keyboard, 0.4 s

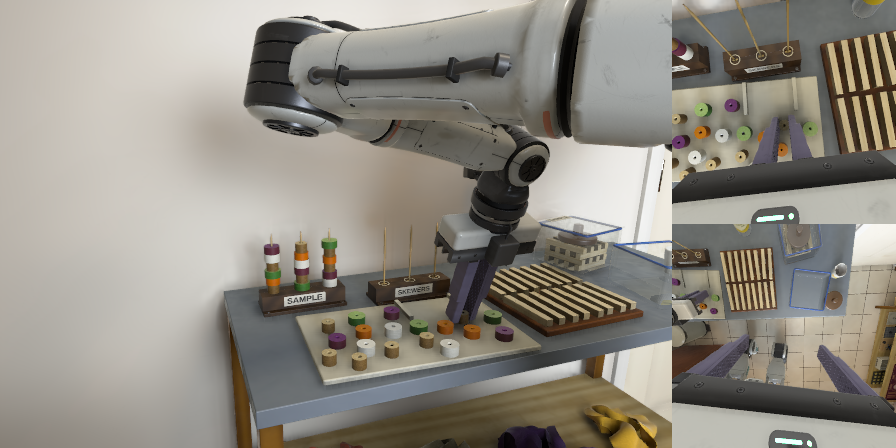R 520 44 651, 0 100 0, 99 0 14, 128. L 187 318 666, -11 94 32, 95 0 32, 17. Base. Camera 343, 0 26 96, 100 1 0

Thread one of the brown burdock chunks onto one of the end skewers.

L> a3 r20 w3 x4
